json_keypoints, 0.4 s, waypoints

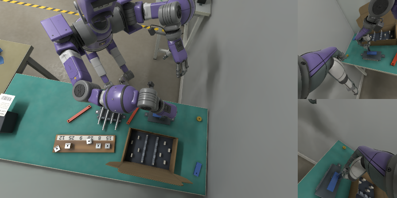R 673 38 134, -1 0 -100, 71 71 0, 11, tips 15 28 124, 15 63 125, 7 45 63, -10 42 57. L 517 169 248, 0 0 -100, -100 0 0, 96, tips 15 12 123, 21 -106 124, 4 -106 125, -13 -107 122. Base. Camera 726 -160 801, -23 24 -94, 57 82 7
{"right": {"points": [673.8, 37.8, 253.9, 662.3, 27.2, 133.9, 684.1, 49.0, 133.8], "thumb": [15.0, 27.9, 123.9], "index": [15.3, 62.6, 124.9], "middle": [6.6, 44.9, 62.7], "ring": [-10.0, 42.3, 56.5]}, "left": {"points": [516.7, 169.1, 368.1, 458.6, 169.0, 248.1, 574.6, 169.1, 248.0], "thumb": [15.1, 12.0, 123.1], "index": [21.1, -105.7, 124.2], "middle": [4.0, -106.2, 125.3], "ring": [-12.5, -106.9, 121.5]}, "base": [0.0, 0.0, 0.000]}

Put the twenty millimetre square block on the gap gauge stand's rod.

{"right": {"points": [672.7, 40.0, 248.8, 665.6, 32.6, 128.8, 679.9, 46.5, 128.8], "thumb": [17.1, 44.9, 118.3], "index": [18.4, 46.4, 119.3], "middle": [6.5, 44.9, 62.6], "ring": [-9.9, 42.4, 56.5]}, "left": {"points": [516.6, 169.1, 368.0, 458.6, 169.1, 248.0, 574.6, 169.1, 248.0]}, "base": [0.2, -0.5, 0.001]}
